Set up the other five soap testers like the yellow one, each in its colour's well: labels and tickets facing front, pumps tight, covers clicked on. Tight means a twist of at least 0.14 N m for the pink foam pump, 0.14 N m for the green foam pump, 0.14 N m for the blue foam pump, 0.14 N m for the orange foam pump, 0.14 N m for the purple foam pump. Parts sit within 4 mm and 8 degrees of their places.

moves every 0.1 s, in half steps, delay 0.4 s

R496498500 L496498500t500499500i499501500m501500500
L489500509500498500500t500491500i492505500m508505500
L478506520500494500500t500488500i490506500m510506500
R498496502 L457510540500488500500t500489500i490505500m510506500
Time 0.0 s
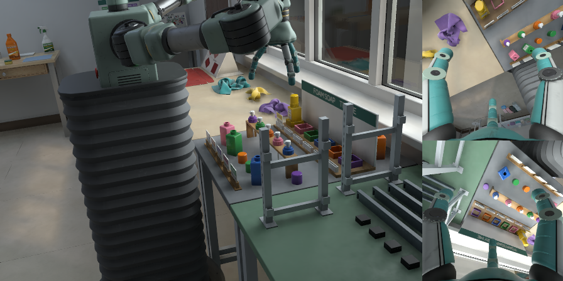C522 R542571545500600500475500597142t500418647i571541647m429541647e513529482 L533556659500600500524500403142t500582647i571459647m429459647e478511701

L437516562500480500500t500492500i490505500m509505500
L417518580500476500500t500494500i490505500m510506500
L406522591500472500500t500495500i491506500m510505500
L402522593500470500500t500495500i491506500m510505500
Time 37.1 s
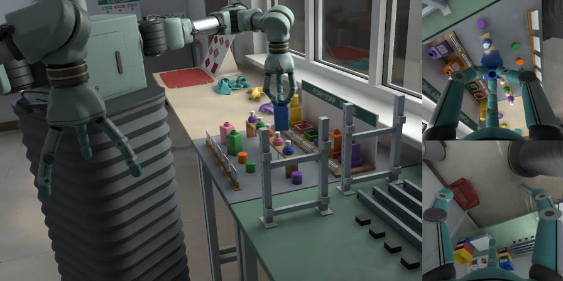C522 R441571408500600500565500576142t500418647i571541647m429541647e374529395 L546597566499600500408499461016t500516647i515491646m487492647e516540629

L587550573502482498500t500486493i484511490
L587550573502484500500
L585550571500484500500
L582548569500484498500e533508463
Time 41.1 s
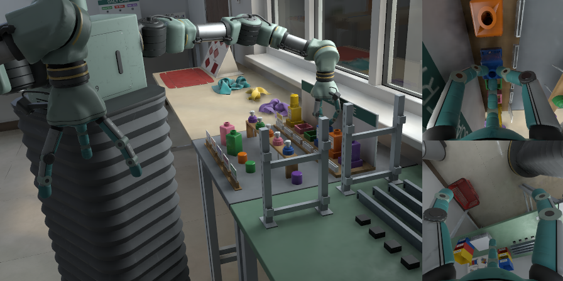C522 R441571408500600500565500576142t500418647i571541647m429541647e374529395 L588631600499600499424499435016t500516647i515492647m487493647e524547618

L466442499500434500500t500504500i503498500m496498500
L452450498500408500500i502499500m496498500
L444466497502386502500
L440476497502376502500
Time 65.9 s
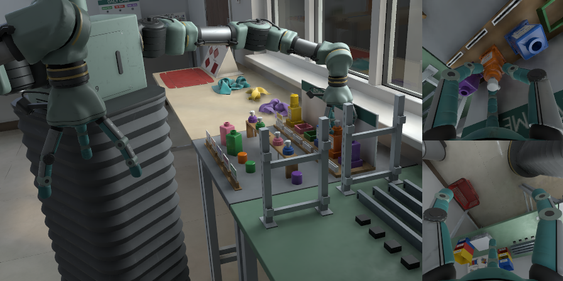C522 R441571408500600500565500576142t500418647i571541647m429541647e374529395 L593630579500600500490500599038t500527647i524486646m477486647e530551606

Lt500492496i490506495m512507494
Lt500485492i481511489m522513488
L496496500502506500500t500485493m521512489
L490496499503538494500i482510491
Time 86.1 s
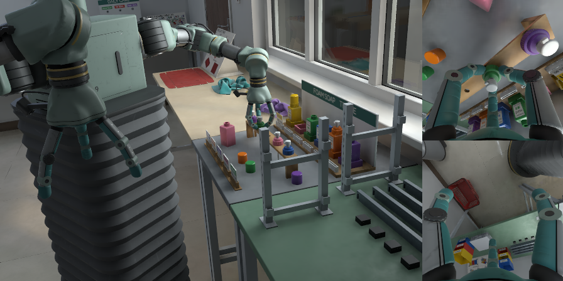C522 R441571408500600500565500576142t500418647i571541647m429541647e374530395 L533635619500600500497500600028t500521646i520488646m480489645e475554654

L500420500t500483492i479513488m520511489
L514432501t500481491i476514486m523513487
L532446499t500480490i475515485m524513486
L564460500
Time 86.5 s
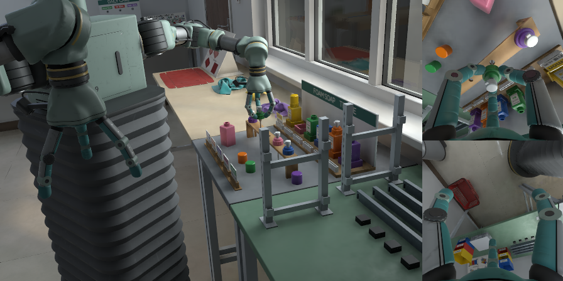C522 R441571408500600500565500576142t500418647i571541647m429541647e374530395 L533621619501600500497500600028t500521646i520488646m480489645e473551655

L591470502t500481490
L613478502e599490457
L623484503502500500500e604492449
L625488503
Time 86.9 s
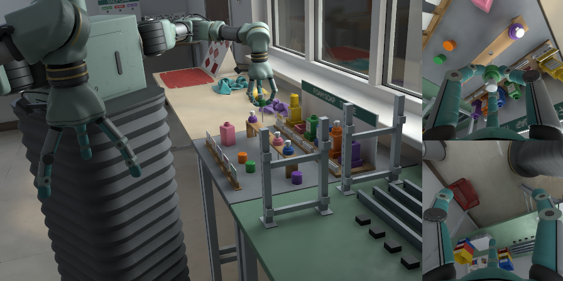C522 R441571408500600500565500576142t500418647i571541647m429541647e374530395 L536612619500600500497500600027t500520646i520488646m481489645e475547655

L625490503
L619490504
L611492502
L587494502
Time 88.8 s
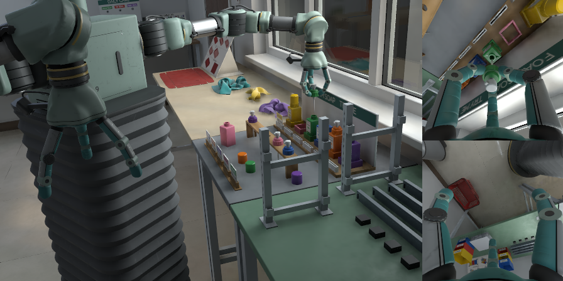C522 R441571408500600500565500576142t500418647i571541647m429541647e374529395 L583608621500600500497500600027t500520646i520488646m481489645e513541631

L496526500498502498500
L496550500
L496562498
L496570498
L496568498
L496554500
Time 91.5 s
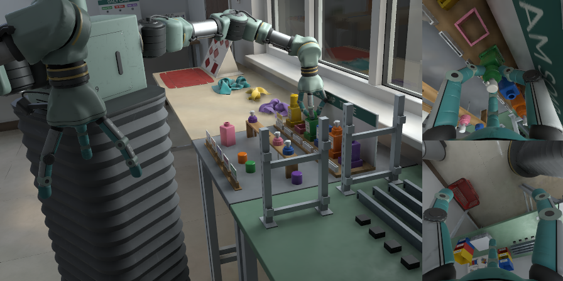C522 R441571408500600500565500576142t500418647i571541647m429541647e374529395 L582629620507600501599493512027t500520646i518488645m480490645e513544632

L496500502508636501500
L496500502508636501500
L494500503508638501500i477516485
L496498502510636503500
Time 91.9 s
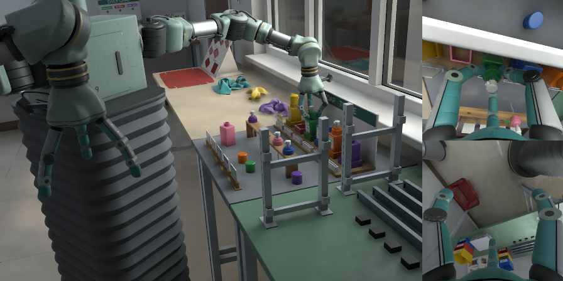C522 R441571408500600500565500576142t500418647i571541647m429541647e374529395 L581629620506600501570496429027t500520646i519488645m480489645e513544631

L496500500510636501500
L496500500510636501500
L498500502508632503500
L502500504503604508500
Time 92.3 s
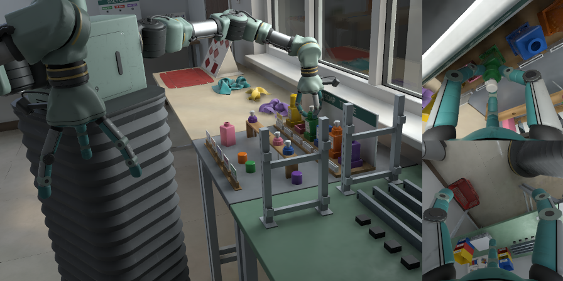C522 R441571408500600500565500576142t500418647i571541647m429541647e374529395 L581630620506600501496501400027t500520646i519489645m480489645e513544632

L508500505499572514500e535508463
Re502498502 L508500503499538512500e533502463
hold
hold
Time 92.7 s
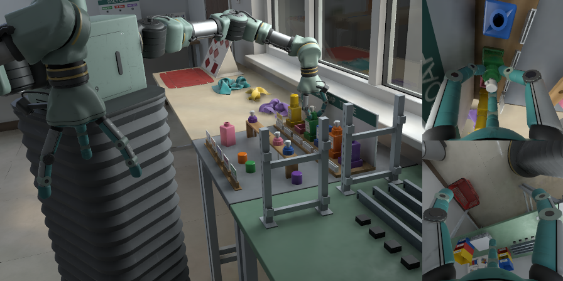C522 R441571408500600500565500576142t500418647i571541647m429541647e374529395 L581630620506600501433505426027t500520646i519489645m481489645e513544632

hold
hold
L498496502t500485494i481512490m519509491
L498490502t500495498i493504497m507503497
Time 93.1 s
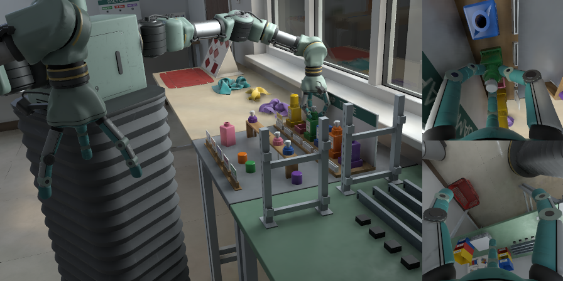C522 R441572408500600500565500576142t500418647i571541647m429541647e374529395 L583630620500600500417500444027t500520646i520489645m481489645e517544627

L498464502t500501500i501500500m499500500
L498434500500496500500t500502500i502499500m498499500
L492412497500486498500t500503500i502499500m498499500
L482414496500472500500t500503500i502498500m497498500
L473444494500450500500t500504500m498498500
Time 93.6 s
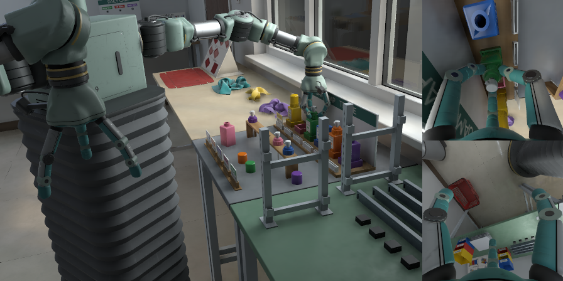C522 R441571408500600500565500576142t500418647i571541647m429541647e374529395 L583630620500600500417500444028t500521646i520489646m480489645e517544627

L471478492500430500500t500504500i502499500m498498500
L480498496500412500500t500503500i502499500
L488500497500404500500t500502500m498499500
L496496498500402500500
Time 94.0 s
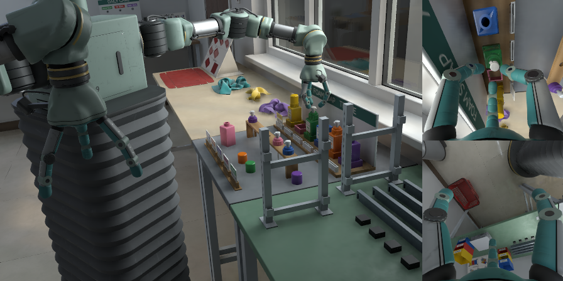C522 R441571408500600500565500576142t500418647i571541647m429541647e374529395 L582618620500600500421500439035t500525646i523487646m478487646e513542631

L496496498500400500500m499500500
L496496500500400500500m500500501
L496496500500400500500
L498494500500400500500
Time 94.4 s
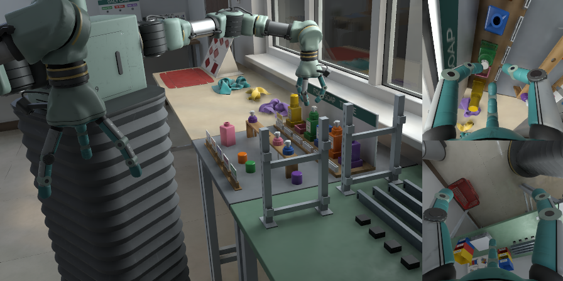C522 R441571408500600500565500576142t500418647i571541647m429541647e374529395 L578616620500600500458500409041t500529646i525486646m476486646e511542634

L498496498500400500500
L498496498500400500500
L496496498500400500500
L496494500500400500500
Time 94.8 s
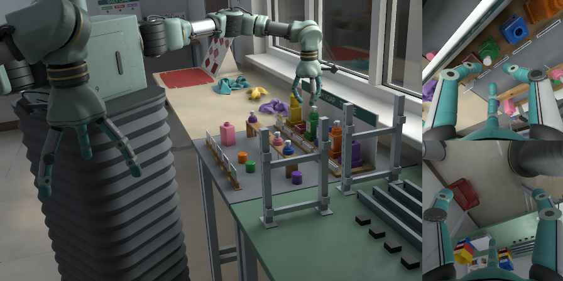C522 R441571408500600500565500576142t500418647i571541647m429541647e374529395 L578615620500600500516500401042t500529646i525486646m475485647e511542634

L496496500500400500500
L496496500500400500500
L498496498500402500500
L498494498502402500500
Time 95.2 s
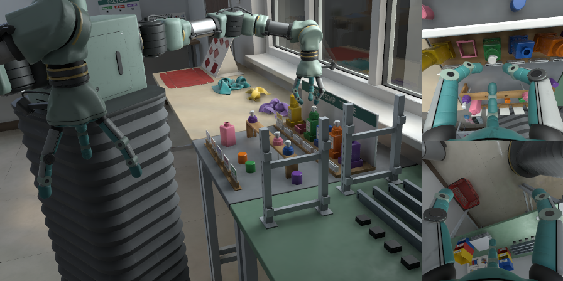C522 R441571408500600500565500576142t500418647i571541647m429541647e374529395 L579615619500600500569500428042t500529646i525486646m475485647e511542634

L498496500502400500500
L496496500500400500500
L496496500500400498500
L496494500500400500500
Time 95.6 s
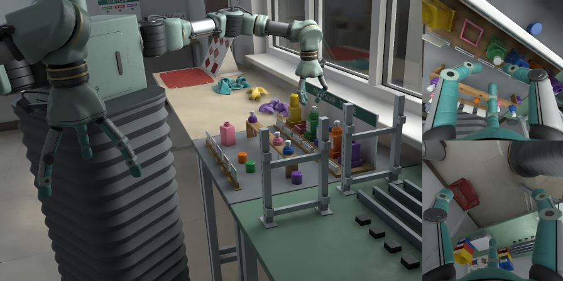C522 R441571408500600500565500576142t500418647i571541647m429541647e374529395 L578615619500600499598500479042t500529646i525486646m475485647e511542634

L498496498500400500500
L498496498500400500500
L498496498500400500500
L496494500500400500500
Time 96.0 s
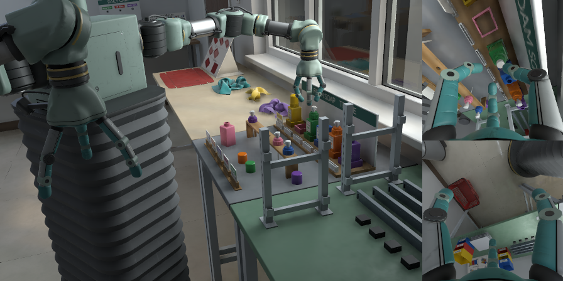C522 R441571408500600500565500576142t500418647i571541647m429541647e374529395 L578615619500600500589500545042t500529646i525486646m475485647e510542634

L496496500500400500500
L496496500500400500500
L498496498500400500500
L498494498500400500500
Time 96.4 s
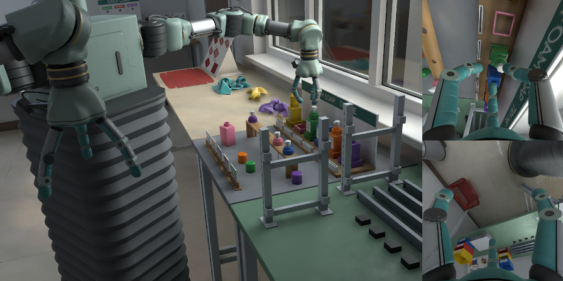C522 R441571408500600500565500576142t500418647i571541647m429541647e374529395 L578615619500600500548500588042t500529646i525486646m475485647e511542634

L498496498500400500500
L496496500500400500500
L496496500500402500500
L496494500500402500500
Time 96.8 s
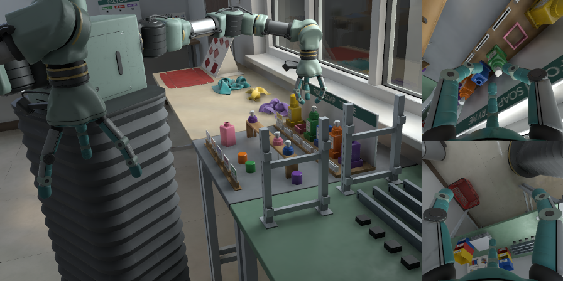C522 R441571408500600500565500576142t500418647i571541647m429541647e374529395 L578615619500600500497500600042t500529646i525486646m475485647e510542634

L496496498500402500500
L498496498500404500500
L500496500500410500500
L508496501500430500500
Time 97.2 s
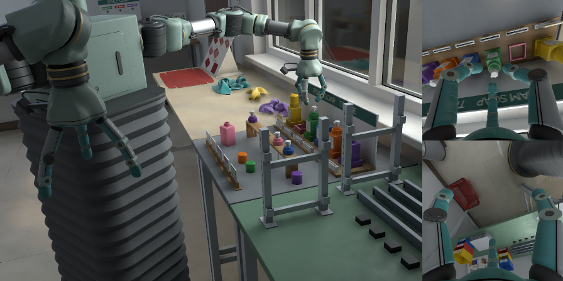C522 R441571408500600500565500576142t500418647i571541647m429541647e374529395 L578615619500600500441500581042t500529646i525486646m475485647e510542634

L514500505500450500500
L519518506500472500500
L519538506e526510472
L512556503e526512472
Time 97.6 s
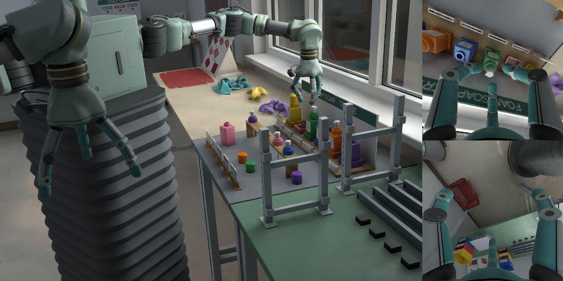C522 R441571408500600500565500576142t500418647i571541647m429541647e374529395 L578614619500600500407500536042t500529646i525486646m475485647e511541634

L506562501
L498554500
L496540500e513510487
Re504500502 L496520500e511496487
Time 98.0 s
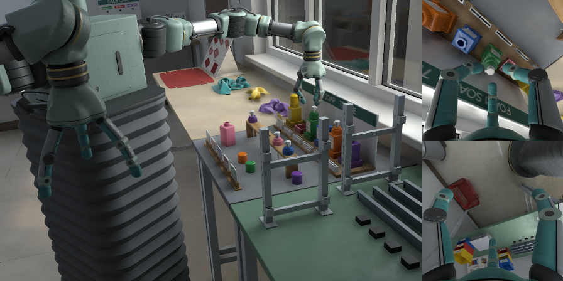C522 R441571408500600500565500576142t500418647i571541647m429541647e374529395 L582618620499600500401500514042t500529646i525486646m475485647e514543631

hold
hold
hold
hold
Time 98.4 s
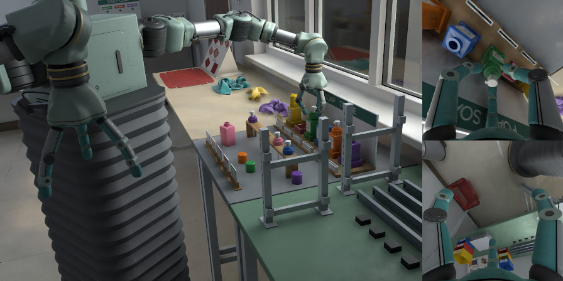C522 R441571408500600500565500576142t500418647i571541647m429541647e374529395 L583628620499600500401499514042t500529646i525486646m475485647e516545628

Lt500497500i497502500m504502500
Lt500496500i496502500m505503500
Lt500496501
Lt500496500i496502500m505503499
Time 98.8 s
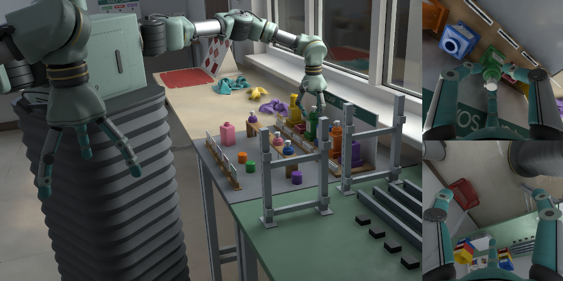C522 R441571408500600500565500576142t500418647i571541647m429541647e374529395 L583629620500600500401500514042t500529646i525486646m475485647e517544627

Lt500495500i496502500m500500499
Lt500494500i500500501
Lt500495498i495503498m507504497
Lt500489495i485509492m518511492
L496496498502502498500t500486493i480512489m522513489
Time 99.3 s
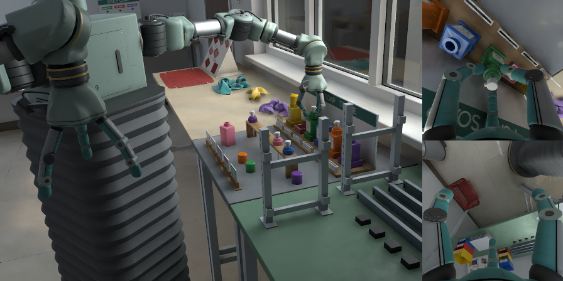C522 R441571408500600500565500576142t500418647i571541647m429541647e374529395 L583629620500600500401500514033t500524647i522488646m479488647e517544627

L492496497503512494500m520511490
L488496495503528488500i481510490
L488496497503564490500
L490498497505600493500
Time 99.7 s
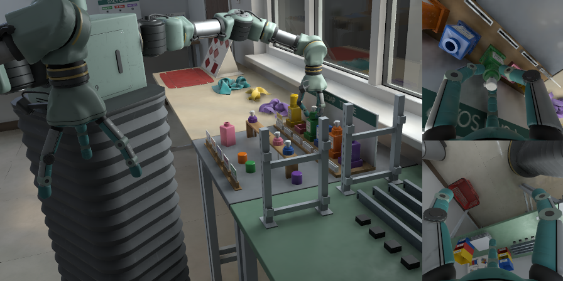C522 R441571408500600500565500576142t500418647i571541647m429541647e374529395 L583629620500600500401500514029t500521646i521488646m480489646e517544627

L494498499508626499500
L498498498508634501500
L498498498508636503500t500485493i479511489m522512489
L498498498508636503500t500483491i477513486m525513486
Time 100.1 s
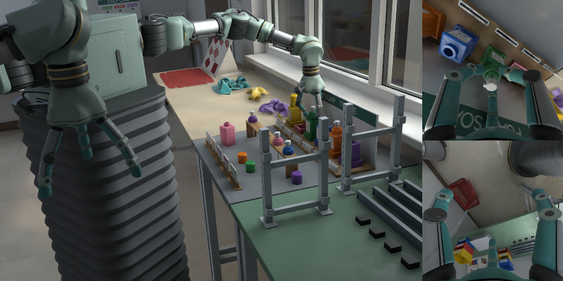C522 R441571408500600500565500576142t500418647i571541647m429541647e374529395 L582629620505600501404504529029t500521646i520488646m480489646e514543631

L496498498508636501500t500481490i474514485m527514484
L496498500506636501500
L496498500506636501500i475514485
L498498500508638501500
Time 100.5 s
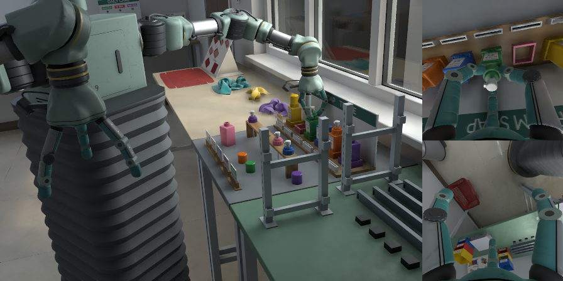C522 R441571408500600500565500576142t500418647i571541647m429541647e374529395 L581629620506600502452501587028t500521646i520488646m480489646e514543631

L498498498508638501500
L498498498508638501500
L496498498508636501500
L496498500508636501500
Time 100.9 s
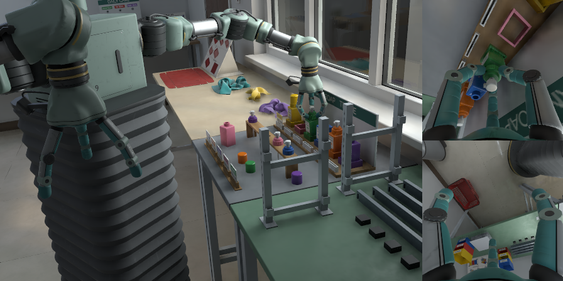C522 R441571408500600500565500576142t500418647i571541647m429541647e374529395 L581629620506600501530497595028t500521646i519488646m480489646e514543631

L496496500508636501500
L496496500508636501500
L498496500508636501500
L496498500508636501500
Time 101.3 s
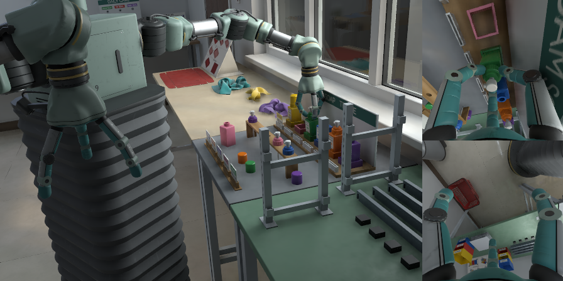C522 R441571408500600500565500576142t500418647i571541647m429541647e374529395 L581629620506600501591494542028t500521646i520488646m480489646e514543631

L496496500508636503500
L496496500508636503500
L498496500508636503500i474514485m527513484
L498498500506638501500
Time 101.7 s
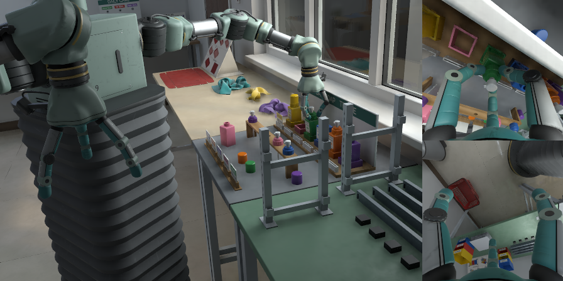C522 R441571408500600500565500576142t500418647i571541647m429541647e374529395 L581630620506600502593495463028t500521646i520488646m480489646e513543631

L498498498506638501500
L496496500508636501500
L496496500508636501500
L498496500508630503500
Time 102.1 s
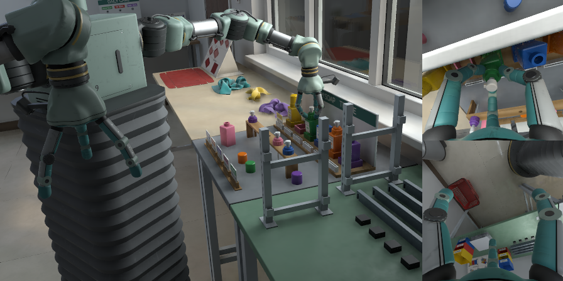C522 R441571408500600500565500576142t500418647i571541647m429541647e374529395 L581630620506600502536500407028t500521646i520488646m481488646e514543631

L504498502503604508500e516510480
L508498501499572512500
L508498501497538512500e529510467
Lt500488495i480510490m521510490e522496476
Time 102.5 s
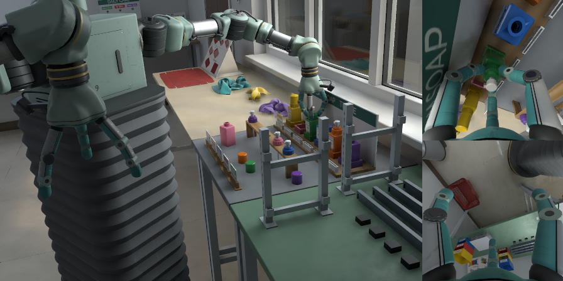C522 R441571408500600500565500576142t500418647i571541647m429541647e374529395 L581630620506600502457504410028t500521646i520488646m481488646e514544631

Li481509490m520509490e511492487
Le507492493
Le508496495
hold
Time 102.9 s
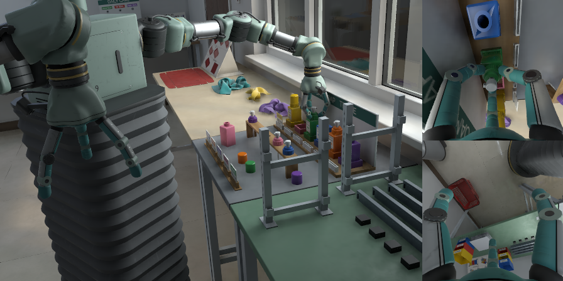C522 R441571408500600500565500576142t500418647i571541647m429541647e374529395 L583630620501600500418500442028t500520646i520488646m481488646e517545628

hold
hold
hold
L496494500t500491496i485507493m516507493
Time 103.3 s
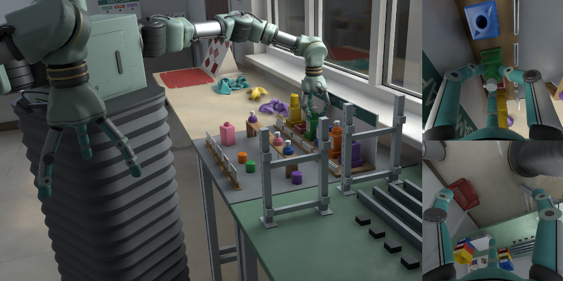C522 R441571408500600500565500576142t500418647i571541647m429541647e374529395 L583630620499600500417499444028t500521646i520488646m481488646e517545627

L496488500t500497499i495502498m506503498
L498462500t500501500i501500500m499500500
L496432500500498500500t500502500i501499500m498499500
L490412497500484498500t500503500i502499500m498498500
L480416496500464500500t500505500i503498500m497498500
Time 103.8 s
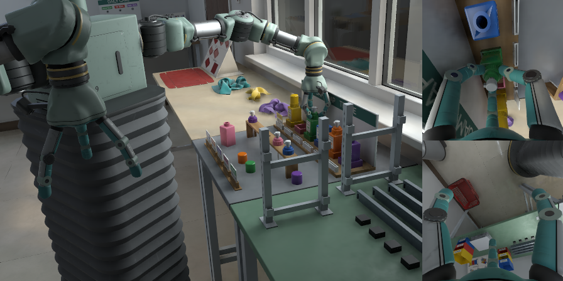C522 R441571408500600500565500576142t500418647i571541647m429541647e374529395 L583630620499600500417499444029t500521646i520488646m480488646e517544627

L473446494502434500500t500505500
L473478494500406500500t500504500m497499500
L480498496500384500500i502499500
L490500497500374500500
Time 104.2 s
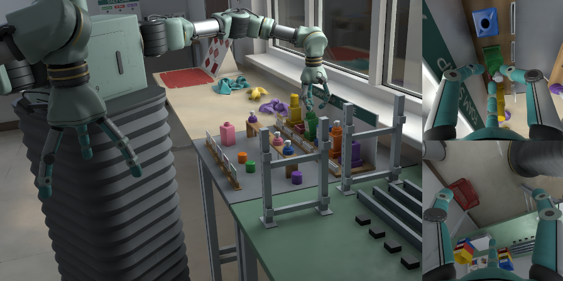C522 R441571408500600500565500576142t500418647i571541647m429541647e374529395 L582619620500600499420500440034t500524646i522487646m478486647e515543630

L494498501500370502500
L496496500500368500500
L496496500500368500500
L496496500500366500500
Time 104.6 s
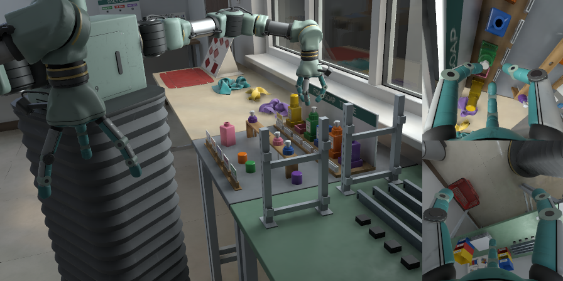C522 R441571408500600500565500576142t500418647i571541647m429541647e374529395 L579615619500600500474500404042t500529646i525485646m475485647e511542634

L498496500500366500500
L498496498500368500500
L498496498500368500500
L498494498500368500500
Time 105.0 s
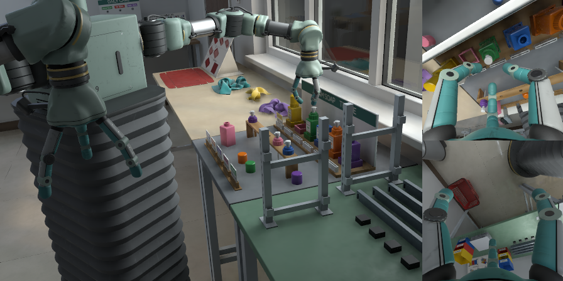C522 R441571408500600500565500576142t500418647i571541647m429541647e374529395 L578615619500600500541500409043t500529646i526485646m475485647e511542634

L496496500502368500500
L498496502502368500500
L506496503500368500500
L514498505500368500500
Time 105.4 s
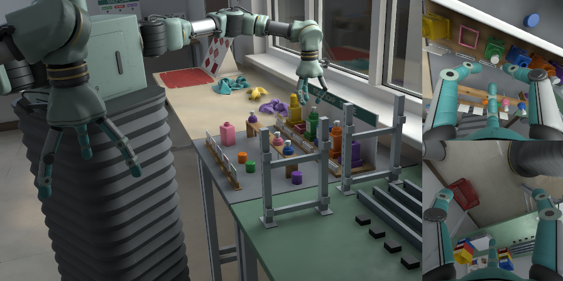C522 R441571408500600500565500576142t500418647i571541647m429541647e374529395 L579615619500600499594500466043t500529646i526485646m475485647e511542634

L520518504500372500500
L520538504500382500500
Re504500502 L512558503500406500500e527508469
L504562502502432500500
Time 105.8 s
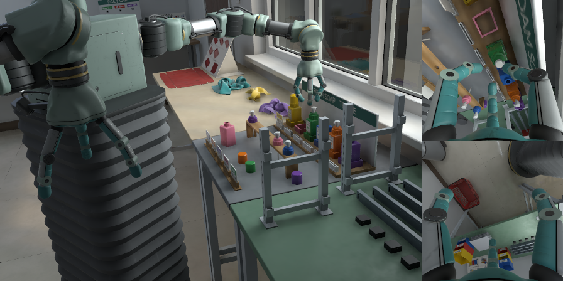C522 R441571408500600500565500576142t500418647i571541647m429541647e374529395 L579615619500600500590500543043t500529646i526485646m475485647e511542634

L500552500502462498500
L498538500
L496520500
hold
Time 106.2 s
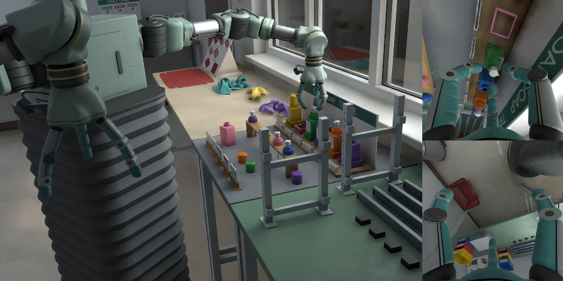C522 R441571408500600500565500576142t500418647i571541647m429541647e374529395 L583623620499600499545501590043t500529646i526485646m475485647e515543629

hold
hold
Lt500496500i497502500m504502500
Lm504503500
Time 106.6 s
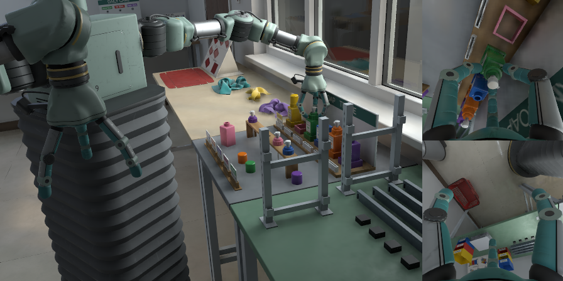C522 R441571408500600500565500576142t500418647i571541647m429541647e374529395 L583630620500600500534500594043t500529646i526485646m475485647e517544627

Lt500496500i497502500m504503500
Lt500496500i497502500m504503500
Lt500501500i497502500m504503500
Li497502500m505503500
Lt500499500i500501500m502501499
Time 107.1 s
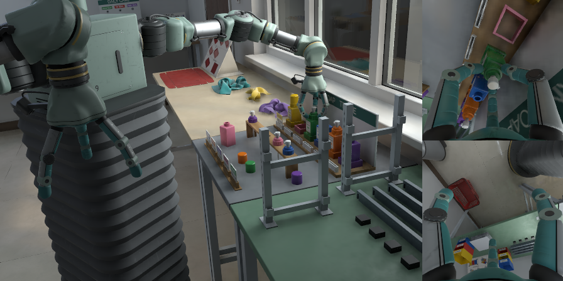C522 R441571408500600500565500576142t500418647i571541647m429541647e374529395 L583630620500600500534500594036t500526646i523486646m478487647e517544627

Lt500489497i490506496m511506495
Lt500481493i480511490m520511488
Lt500478490i473515484m526515483
L496496500500506500500
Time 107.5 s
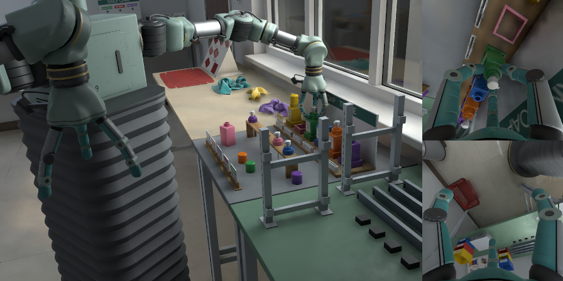C522 R441571408500600500565500576142t500418647i571541647m429541647e374529395 L583630620500600500534500594032t500526647i522488647m481489647e517544627

L490496499501538494500
L484498497505578490500t500480490i475514485
L484498497505612490500
L490498499506628495500
L494498499506634499500
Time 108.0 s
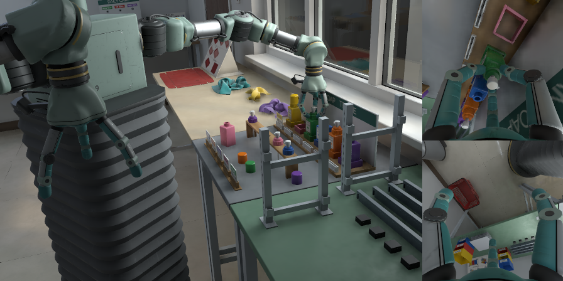C522 R441571408500600500565500576142t500418647i571541647m429541647e374529395 L583630620500600500535500594028t500523646i520488646m482489646e517544627

L498498498508636501500
L498498498508636501500
L498498500508638501500
L496498500508638501500
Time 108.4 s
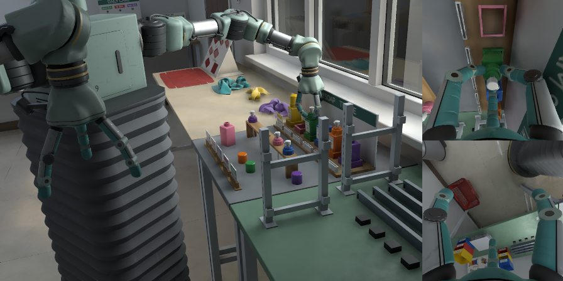C522 R441571408500600500565500576142t500418647i571541647m429541647e374529395 L581630620506600501585494553028t500523646i519488646m482490646e514543631

L496498500508638501500i477516485m526513484
L496498500508638503500
L496498500508638503500
L498498498508636503500
